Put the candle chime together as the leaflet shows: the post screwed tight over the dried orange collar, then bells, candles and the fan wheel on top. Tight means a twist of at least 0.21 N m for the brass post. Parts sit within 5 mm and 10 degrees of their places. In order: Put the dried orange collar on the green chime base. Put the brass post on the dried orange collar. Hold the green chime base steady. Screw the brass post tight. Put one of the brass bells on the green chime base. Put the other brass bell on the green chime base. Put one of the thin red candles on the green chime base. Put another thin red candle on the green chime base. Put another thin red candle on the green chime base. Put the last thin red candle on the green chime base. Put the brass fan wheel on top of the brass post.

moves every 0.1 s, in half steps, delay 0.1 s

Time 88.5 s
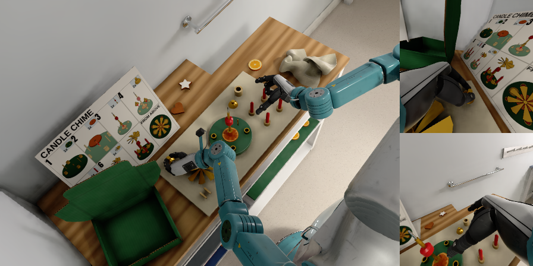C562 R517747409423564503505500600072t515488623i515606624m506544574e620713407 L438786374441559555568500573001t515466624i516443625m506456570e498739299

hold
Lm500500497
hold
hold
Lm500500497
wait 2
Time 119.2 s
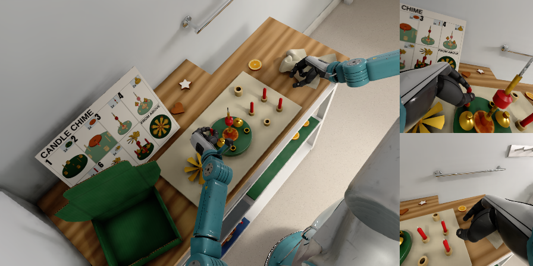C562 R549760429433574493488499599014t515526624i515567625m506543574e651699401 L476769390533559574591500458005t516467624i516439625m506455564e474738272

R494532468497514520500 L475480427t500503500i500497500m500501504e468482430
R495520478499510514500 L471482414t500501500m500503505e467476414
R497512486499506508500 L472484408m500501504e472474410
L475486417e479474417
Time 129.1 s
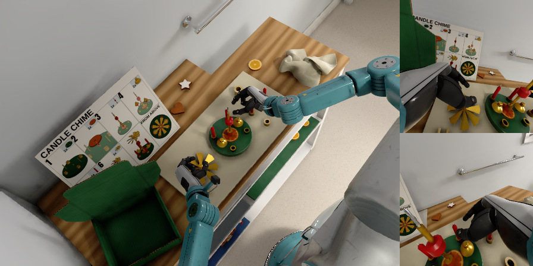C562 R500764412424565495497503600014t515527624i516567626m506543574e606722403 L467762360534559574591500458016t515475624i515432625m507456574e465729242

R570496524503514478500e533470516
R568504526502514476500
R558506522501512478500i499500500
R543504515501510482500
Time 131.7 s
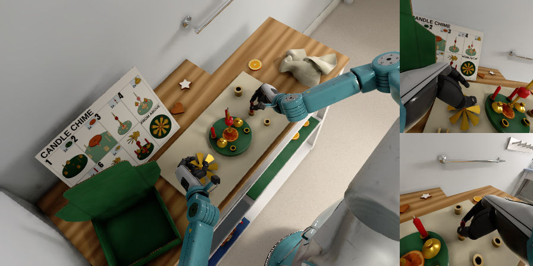C562 R514775419442581505510500600003t515533624i516558626m506543574e609720404 L467762360534559574591500458016t515475624i515432625m507456574e465729242

Rt500502500i500497499
Rt501505498i501493497m500500498
Rt501510497i501490496m500500497
Rt501511496i502490496
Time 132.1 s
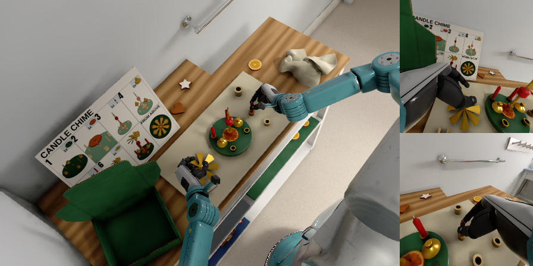C562 R514775419442581505510500600002t515533625i516556626m506544574e609720404 L467762360534559574591500458016t515475624i515432625m507456574e465729242

Rt501512496i502490496m500500497
Rm500500497
Rt501510497m500500497
Ri501489496m500500497
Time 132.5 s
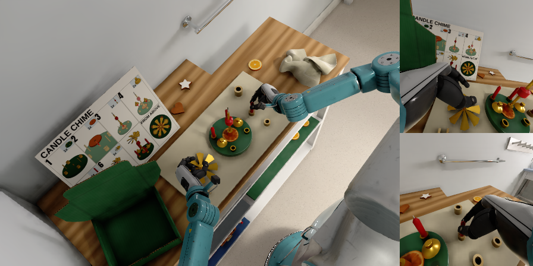C562 R514775419442581505510500600000t515535624i516556625m507544570e609720404 L467762360534559574591500458016t515475624i515432625m507456574e465729242

hold
R500494500m500500497
R500484500
R500468498m500500497
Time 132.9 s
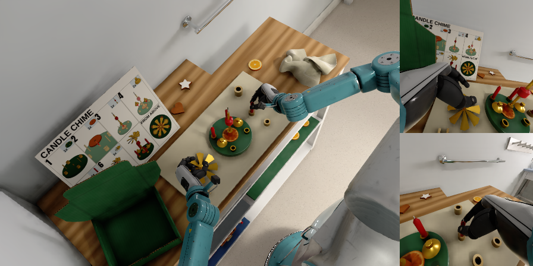C562 R514774419442581505510500600001t515535624i516556625m507544567e609720404 L467762360534559574591500458016t515475624i515432625m507456574e465729242

R500452492
R501450476i502489497m500501497
R503460450e492490502
R503476426e482502497
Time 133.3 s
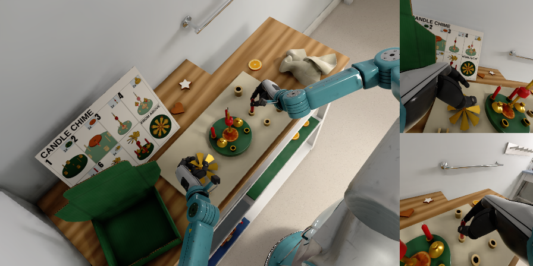C562 R514764414442581505510500600001t515535624i516556626m507545563e609717406 L467762360534559574591500458016t515475624i515432625m507456574e465729242

R502488408e469516490
R490496404500502500500e453524483
R470496412e434526476
R449498421e420524471
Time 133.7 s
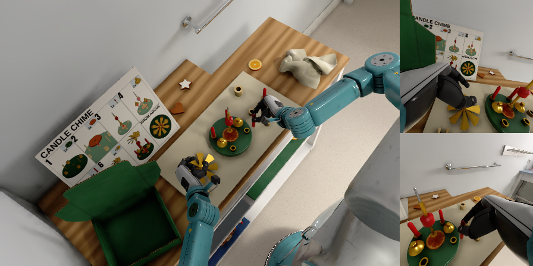C562 R512762395442581506510500599001t515535624i516556626m507545563e600721403 L467762360534559574591500458016t515475624i515432625m507456574e465729242

R432502432502500500500e412520463
R427502446e417512461
R437502458e434508464
R458504471e456506475
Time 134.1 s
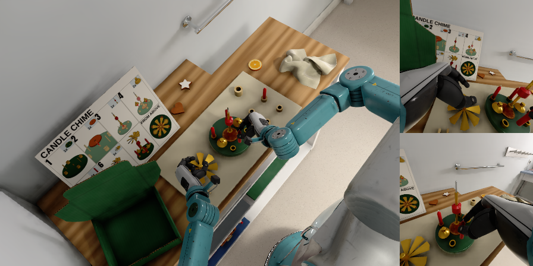C562 R498762383442581507511499599001t515535624i516556626m507545563e583724395 L466762360534559574591500458016t515475624i515432625m507456574e465729242

R477508485
R492508495
R498508498
R500506500
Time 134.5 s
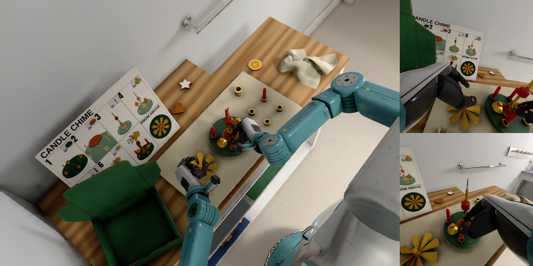C562 R495764381442581507511499599001t515535624i516556626m507545563e580725393 L467762360534559573591500458016t515475624i515432625m507456574e465729242

R500504500
hold
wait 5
R500502502
hold
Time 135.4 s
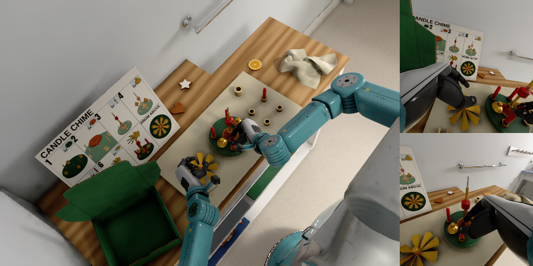C562 R495764381442581507510499599001t515535624i516556626m507545563e580725392 L467762360534559574591500458016t515475624i515432625m507456574e465729242

R502506502
R502508500
R500510500
R498510500
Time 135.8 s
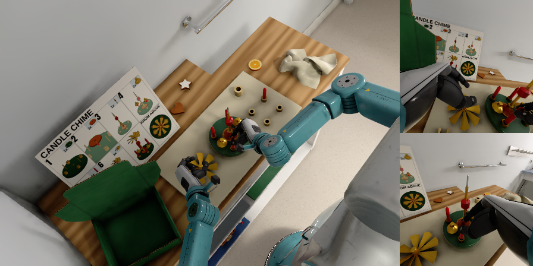C562 R495765381442581507511499599001t515535624i516556626m507545563e581726392 L467762360534559573591500458016t515475624i515432625m507456574e465729242

R500512500
R500512500
R500512500
R500512500t502510497
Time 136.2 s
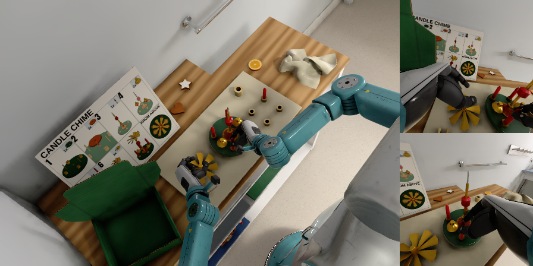C562 R495768381442581507511499599001t515535624i516556626m507545563e581727392 L467762360534559573591500458016t515475624i515432625m507456574e465729242

R500510500
hold
R500504498
R500504498
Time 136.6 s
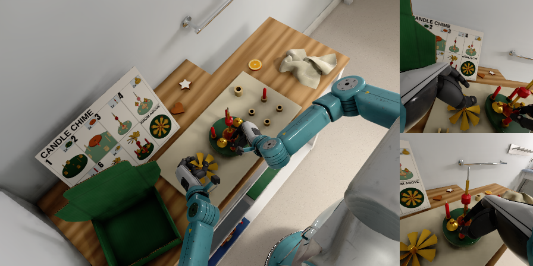C562 R495770381442581507511499599001t516535624i516556626m507545563e581728391 L467762360534559574591500458016t515475624i515432625m507456574e465729242

R500504500
hold
hold
Rt501505499i501494498
Rt499500500i500500501
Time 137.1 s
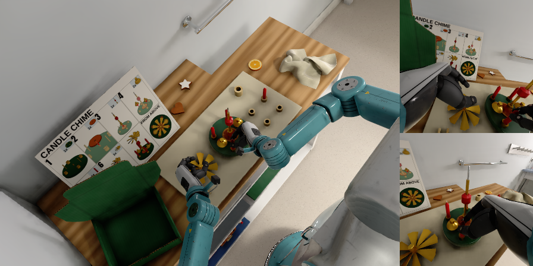C562 R495770381441581507510499599001t516534624i517556626m507545563e581728391 L467762360534559574591500458016t515475624i515432625m507456574e465729242

Rt500499500i500501500
Rt500499500i500502500
R500500500t500498500i500501499
Rt500498499i499505499
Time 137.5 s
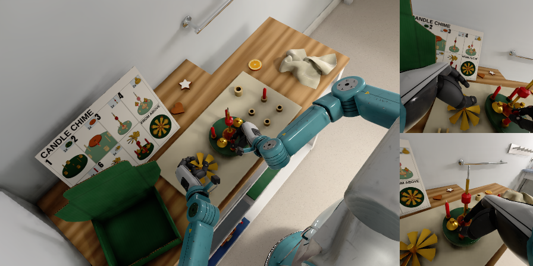C562 R495770381442581507511499599004t516532624i517556627m507545563e581728391 L467762360534559573591500458016t515475624i515432625m507456574e465729242

Rt499493500i498515499m500499504
Rt499492500i498516498m500499506
R500500500t499496501i499508499m500499504
Rt500501500i500500499m500500506
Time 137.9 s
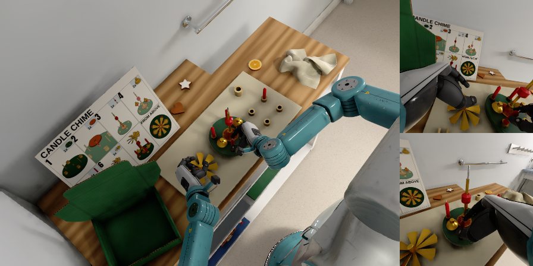C562 R495770381442581507511499599016t515526624i515569625m507544567e581728391 L467762360534559574591500458016t515475624i515432625m507456574e465729242

Ri500496500m500500505
Rt500502500m500500505
R502496500t500499500i500499500
R506490500t500499500m499500502
